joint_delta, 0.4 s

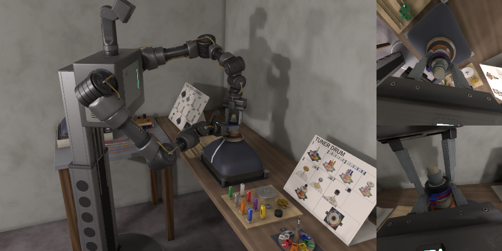R joints 36 -7 -73 78 21 -27 -152, 574 234 1003, 74 66 -14, 67 -74 0, 52. L joints 103 24 -115 85 -73 14 40, 577 237 1031, -3 2 -100, 94 -35 -4, 60. Torso joints 829. Base. Camera 599 -1378 1650, -15 92 -37, 99 15 -1

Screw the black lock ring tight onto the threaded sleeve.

R500499501499499500501490 L500500500500500499502481 B500500500
